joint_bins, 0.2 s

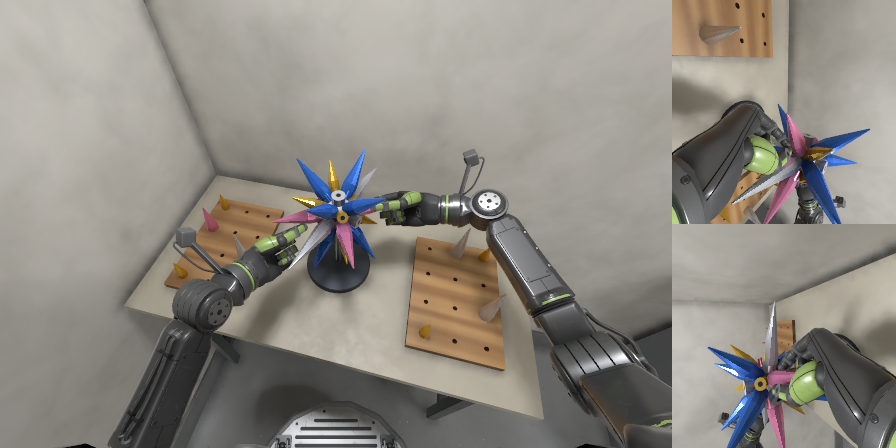R joints 28 27 -25 77 105 -63 52, 515 -77 949, -23 96 17, 71 29 -64, 14, tips 11 22 125, 16 56 123, 6 46 62, -10 42 56, -22 41 51. L joints -9 14 -14 123 29 -44 122, 452 64 947, 54 -83 14, -58 -25 77, 0, tips 15 -44 120, 17 -53 123, 7 -45 63, -10 -43 56, -22 -42 51. Torso joints 455. Base. Head 0 52. Camera 96 -4 1417, 62 0 -79, 0 -100 0

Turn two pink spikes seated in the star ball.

130 127 127 125 129 125 126 0 128 128 128 128 128 128 128 128 128 128 128 128 128 128 128 127 127 128 129 125 129 129 0 126 143 135 124 112 136 127 129 137 128 131 136 128 130 134 128 128 128 128 128 128
